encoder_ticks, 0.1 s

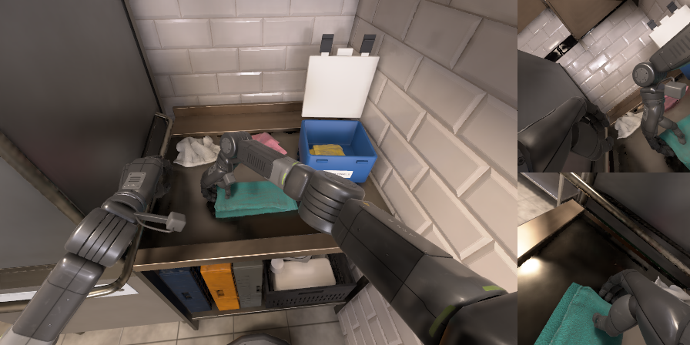R joints 66 -7 -68 33 79 -65 -54, 548 76 880, -2 -17 -98, 8 98 -17, 30, tips 15 24 124, 21 70 125, 4 69 125, -12 69 122, -28 71 109. L joints 13 34 -24 137 -3 -67 40, 463 180 1072, 61 -5 -79, -78 7 -62, 18, tips 15 -30 124, 21 -63 125, 4 -64 125, -12 -64 122, -28 -66 109. Torso joints 382. Base. Head -6 46. Camera 72 -6 1476, 69 -7 -72, -10 -100 0
2802,1967,1272,2423,2942,1305,1437,30,15,24,124,21,70,125,4,69,125,-12,69,122,-28,71,109,2199,2439,1775,3601,2010,1291,2508,18,15,-30,124,21,-63,125,4,-64,125,-12,-64,122,-28,-66,109,382,0,0,2048,1984,2568

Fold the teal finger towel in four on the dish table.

2803,1967,1266,2421,2939,1300,1440,23,15,28,124,21,67,125,4,65,125,-12,64,122,-28,66,109,2200,2439,1774,3601,2011,1291,2507,18,15,-30,124,21,-63,125,4,-63,125,-13,-64,122,-28,-66,109,382,0,0,2048,1985,2569
